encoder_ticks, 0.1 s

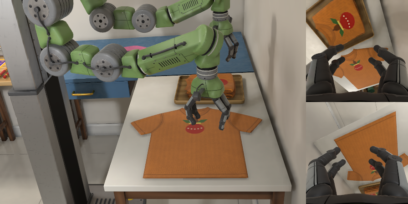R joints 12 1 72 37 123 144 -48, 543 -296 964, -1 1 -100, -93 36 1, 72, tips 18 -48 147, 18 39 147, -18 39 147, -18 -39 147. L joints -5 20 54 39 119 149 -87, 606 157 991, 0 1 -100, 86 -51 0, 72, tips 18 48 147, 18 -40 147, -18 -40 147, -18 40 147. Torso joints 739. Base. Camera 532 -1261 1562, -14 87 -48, 99 10 -9
2186,2059,2872,2473,3448,3689,1500,72,18,-48,147,18,39,147,-18,39,147,-18,-39,147,1996,2277,2668,2488,3400,3740,1055,72,18,48,147,18,-40,147,-18,-40,147,-18,40,147,739,0,0,2048

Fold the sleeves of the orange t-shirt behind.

2190,2081,2823,2482,3484,3641,1493,55,18,-39,147,18,32,147,-18,32,147,-18,-32,147,1973,2276,2625,2526,3413,3729,1145,56,18,39,147,18,-32,147,-18,-32,147,-18,32,147,739,0,0,2048
